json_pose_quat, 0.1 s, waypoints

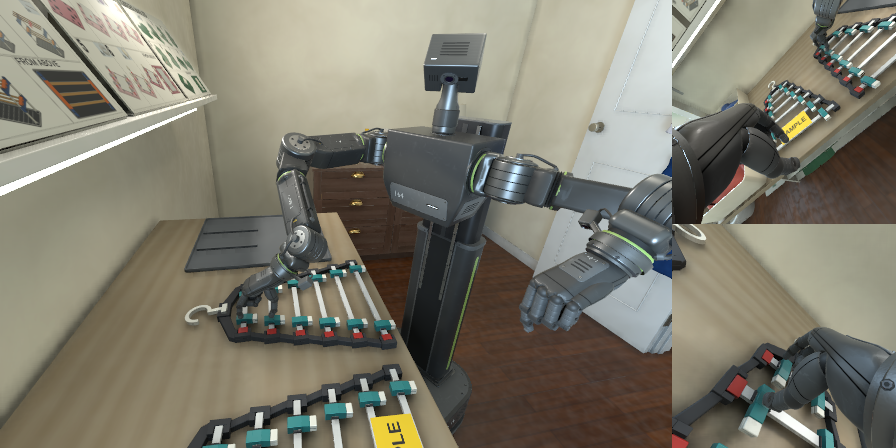R 608 -40 41, 11 -5 -99, 88 -46 12, 36, tips 12 6 104, 12 73 106, 6 36 62, -8 34 55, -18 33 50. L 379 414 224, 0 0 -100, -86 50 0, 14, tips 12 -21 105, 13 -58 105, 6 -36 62, -8 -34 55, -18 -33 50. Base. Camera 823 479 523, -59 -69 -42, -77 63 4
{"right": {"position": [0.608, -0.040, 0.041], "rotation": [0.051, 0.853, 0.518, 0.033], "gripper": 0.036, "thumb": [0.012, 0.006, 0.104], "index": [0.012, 0.073, 0.106], "middle": [0.006, 0.036, 0.062], "ring": [-0.008, 0.034, 0.055], "little": [-0.018, 0.033, 0.050]}, "left": {"position": [0.379, 0.414, 0.224], "rotation": [0.002, -0.498, 0.867, 0.001], "gripper": 0.014, "thumb": [0.012, -0.021, 0.105], "index": [0.013, -0.058, 0.105], "middle": [0.006, -0.036, 0.062], "ring": [-0.008, -0.034, 0.055], "little": [-0.018, -0.033, 0.050]}, "base": [0.000, 0.000, 0.000]}

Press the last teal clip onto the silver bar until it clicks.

{"right": {"position": [0.610, -0.042, 0.043], "rotation": [0.058, 0.853, 0.518, 0.036], "thumb": [0.013, 0.006, 0.105], "middle": [0.006, 0.036, 0.063], "little": [-0.018, 0.033, 0.049]}, "left": {"position": [0.382, 0.414, 0.223], "rotation": [0.002, -0.495, 0.869, 0.001], "thumb": [0.012, -0.020, 0.105], "ring": [-0.008, -0.034, 0.056], "little": [-0.018, -0.033, 0.048]}}
